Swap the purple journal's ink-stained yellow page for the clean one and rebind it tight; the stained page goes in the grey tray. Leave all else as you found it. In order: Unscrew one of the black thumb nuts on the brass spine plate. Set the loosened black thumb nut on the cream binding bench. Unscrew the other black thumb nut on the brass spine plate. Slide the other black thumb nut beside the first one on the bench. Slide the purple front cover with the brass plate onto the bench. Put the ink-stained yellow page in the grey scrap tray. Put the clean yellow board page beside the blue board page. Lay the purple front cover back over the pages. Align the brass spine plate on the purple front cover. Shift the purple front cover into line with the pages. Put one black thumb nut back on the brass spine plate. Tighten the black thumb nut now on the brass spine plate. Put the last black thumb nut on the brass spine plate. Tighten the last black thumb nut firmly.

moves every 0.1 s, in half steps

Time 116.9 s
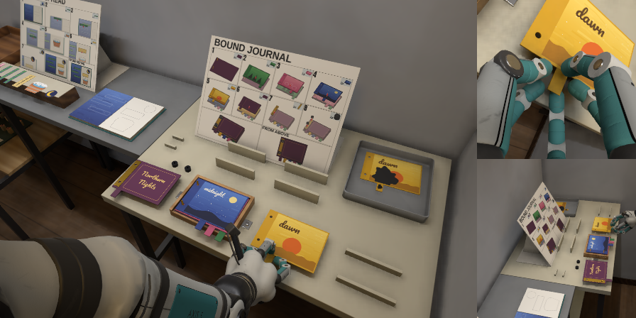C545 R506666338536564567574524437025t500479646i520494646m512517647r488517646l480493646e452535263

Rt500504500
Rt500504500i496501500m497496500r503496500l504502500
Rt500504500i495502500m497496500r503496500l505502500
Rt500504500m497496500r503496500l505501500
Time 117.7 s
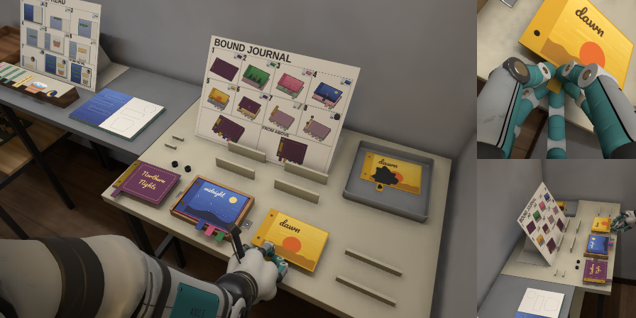C545 R506666338536564567574524437014t500484647i510497647m509512647r492511647l487496647e452535263

Ri493502501
Rt500512493i485505489m489486490r510487490l517505490
Rt500523486i472510474m481474478r519474477l532510477
Rt500529479i463512458m477468465r525467463l541512462
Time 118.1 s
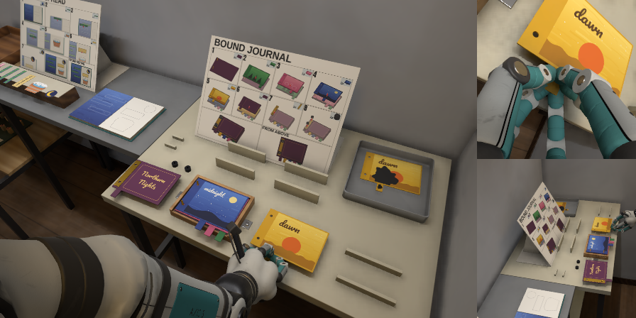C545 R506666338536564568574524437008t500487645i507497647m506509645r492510646l488497646e452535263

Ri464512461r524469465l539511464
Rt500525481i465512464m479470467
hold
hold
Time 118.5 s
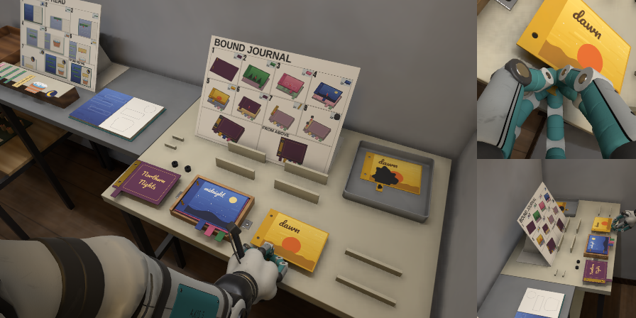C545 R506666338537563568574524438005t500490643i506498645m505508645r492509646l488497646e452535263

R499504494502500500500
R499504494507500496500
R499502494513500493500l539511464
R499498494517500491500i466511464
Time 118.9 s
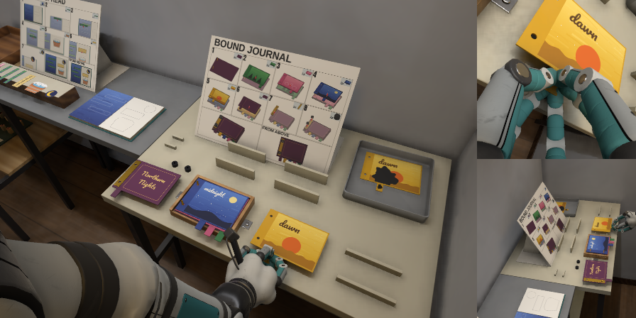C545 R506666338539556573575526440004t500490644i505498645m505508644r492508645l489497646e454536264

R499498494518500488500
R499496494518500488500
R497496494520500490500i467511465
R497494496520500490500
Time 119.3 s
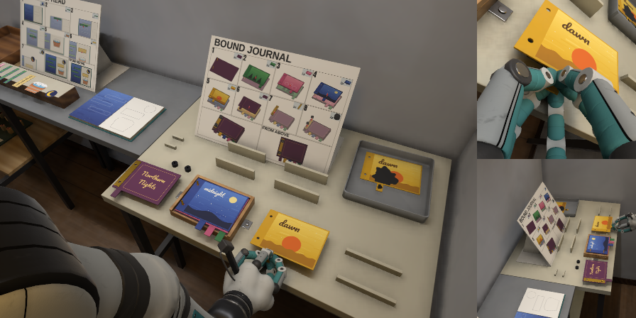C545 R506665338543541580578529444004t500490644i505498644m505508644r494507645l490497646e459541267

R499494496520500488500
R497490496520500488500
R492474500523500491500
R483458505523498493500
